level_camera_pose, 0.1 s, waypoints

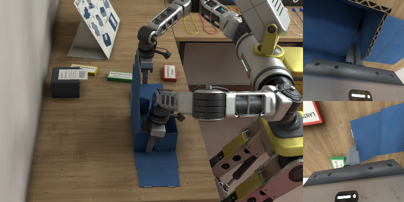R 30 1049 1673, 0 100 1, 8 1 -100, 0. L 50 1077 1283, -18 98 -2, 10 0 -99, 2. Base. Camera 1093, 3 57 82, 100 -5 0
R508762668500600501508501400000 L513769571482598498510500401002 B500500500

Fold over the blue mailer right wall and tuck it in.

R508757663501600500509500400000 L512771570483599498510500400000 B499500500
